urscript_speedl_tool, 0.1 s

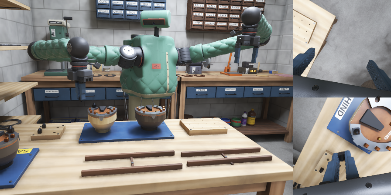R -280 219 884, 0 100 0, 82 0 -57, 13. L 496 57 1061, 0 100 0, 90 0 43, 110. Base. Camera 1198, 1 24 97, 100 -2 0

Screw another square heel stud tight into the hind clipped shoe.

speedl(in_tool([0.110, 0.185, -0.019, 0.01, -0.01, -1.58]), a=5) # right
rq_move(255) # right
speedl(in_tool([0.000, 0.000, 0.000, 0.00, 0.00, 0.00]), a=5) # left
rq_move(0) # left
set_base([0.000, 0.000, 0.00])
